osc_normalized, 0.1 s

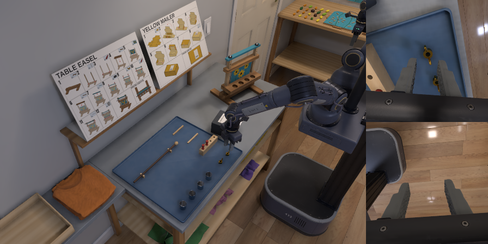R 126 -474 284, 0 0 -100, 0 -100 0, 50. L 362 533 68, 0 0 -100, -93 38 0, 30. Base. Camera -62 1449 1159, 45 -58 -69, -79 -61 0

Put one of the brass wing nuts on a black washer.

[0.000, 0.000, 0.000, 0.000, 0.000, 0.000, 0.10, 0.000, 0.000, 0.000, 0.000, 0.000, 0.000, 0.46, 0.000, 0.000, 0.000]
